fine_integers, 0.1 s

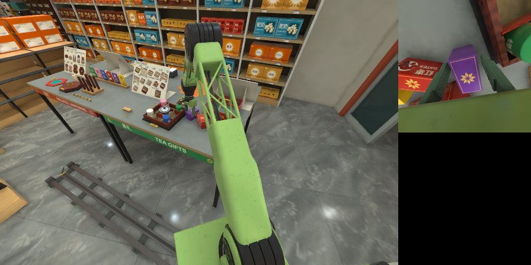R 954 -22 51, 0 -1 -100, 86 50 0, 68. Base. Head -16 43. Camera 19 172 745, 70 -20 -69, -28 -96 0
95365,-2243,5076,15616,27186,-69,6796,0,0,0,-2798,7575

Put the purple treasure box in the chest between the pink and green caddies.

95365,-2243,5076,15614,27179,-64,4795,-3,-17,0,-2799,7575
